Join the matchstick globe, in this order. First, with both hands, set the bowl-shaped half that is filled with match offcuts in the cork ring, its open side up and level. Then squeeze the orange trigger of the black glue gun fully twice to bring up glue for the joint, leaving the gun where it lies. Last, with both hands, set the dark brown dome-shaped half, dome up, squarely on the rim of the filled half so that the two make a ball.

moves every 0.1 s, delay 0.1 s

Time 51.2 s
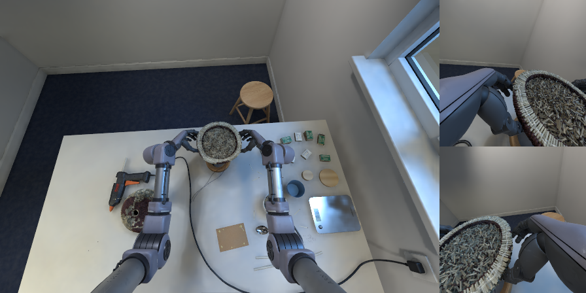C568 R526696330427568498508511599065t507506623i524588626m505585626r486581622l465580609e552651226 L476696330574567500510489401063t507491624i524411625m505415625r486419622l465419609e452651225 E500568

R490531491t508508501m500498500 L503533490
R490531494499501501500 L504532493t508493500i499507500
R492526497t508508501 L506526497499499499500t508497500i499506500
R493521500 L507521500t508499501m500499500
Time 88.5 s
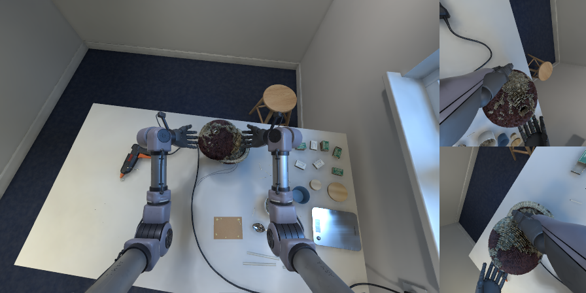C569 R524667335403512522518594530029t555604575i530643597m505653602r480645597l456620588e554647235 L487667336598512518517406471029t555396574i530357597m505347603r480355598l456378585e455647238 E500568

Rm500489511r502484514 Lm500510510 B505495490
hold
hold
Rr502484515 Lm500510509
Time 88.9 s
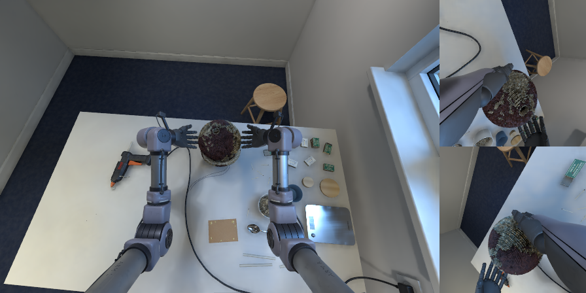C568 R519668336403512520517594529029t555604575i530643597m505653602r480644597l456621588e550647237 L482668336597512520518406471029t555396574i530357597m505347603r480356598l456378585e452647237 E500568

hold
hold
Rr502484514l500499500 Lm500508508
R490499499 L512499499
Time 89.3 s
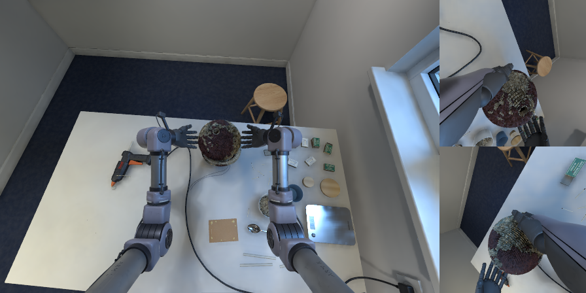C568 R520668337403512520517594529029t555604575i530643597m505653602r480645597l456621588e551647237 L483668337597512520518406471029t555396574i530357597m505348603r480356598l456378585e452647237 E500568

R492504496r502484515 L515504497
R495510494l499504495 L517510494m500508508
R495518494l499504495 L517518494
R493521496l499504495 L515521496
